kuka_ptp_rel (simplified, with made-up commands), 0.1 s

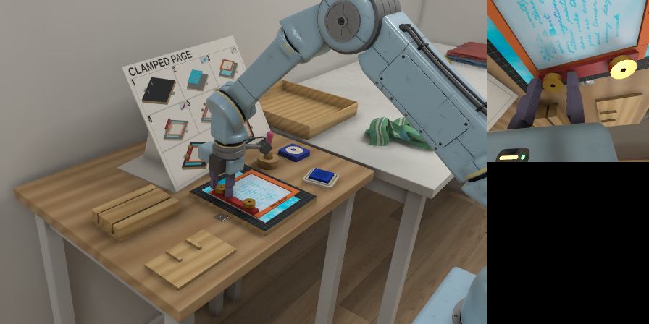R joints 0 48 0 89 -12 49 -99, 636 -1 842, 0 0 -100, -100 7 0, 36. Torso joints 496. Camera 44 682 1383, 56 -69 -46, -76 -65 5

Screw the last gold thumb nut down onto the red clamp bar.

PTP_REL {A1 2.34, A2 0.36, A3 3.18, A4 -0.51, A5 -3.67, A6 0.61, A7 -10.51}
